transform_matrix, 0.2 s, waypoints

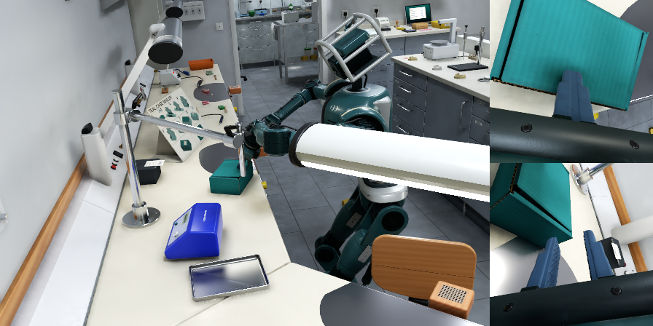R 493 -169 989, 64 72 -27, 40 -1 92, 30. L 495 3 970, 45 -29 -84, -16 -96 24, 0. Base. Camera 300 1735 1715, 9 -92 -39, -99 -6 -8
right matrix: -0.656 0.400 0.639 0.493 0.694 -0.014 0.720 -0.169 0.297 0.916 -0.269 0.989; gripper: 0.030
left matrix: 0.876 -0.164 0.454 0.495 -0.027 -0.956 -0.293 0.003 0.482 0.245 -0.842 0.970; gripper: 0.000
base: 0.000 0.000 0.000

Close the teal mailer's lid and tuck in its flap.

right matrix: -0.472 0.411 0.780 0.578 0.853 -0.011 0.522 -0.178 0.223 0.912 -0.345 0.990
left matrix: 0.876 -0.164 0.453 0.495 -0.022 -0.953 -0.303 0.003 0.481 0.256 -0.839 0.955
